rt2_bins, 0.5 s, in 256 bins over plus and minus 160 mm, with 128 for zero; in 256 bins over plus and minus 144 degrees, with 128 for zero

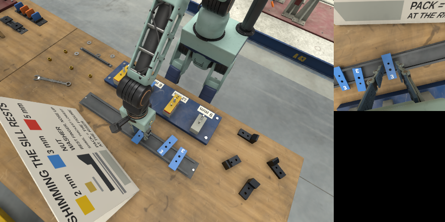R 570 14 31, 0 0 -100, 0 -100 0, 41. Base. Camera 752 194 689, -43 -20 -88, -55 83 8

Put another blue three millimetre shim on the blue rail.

0 128 128 128 128 128 128 210 128 128 128
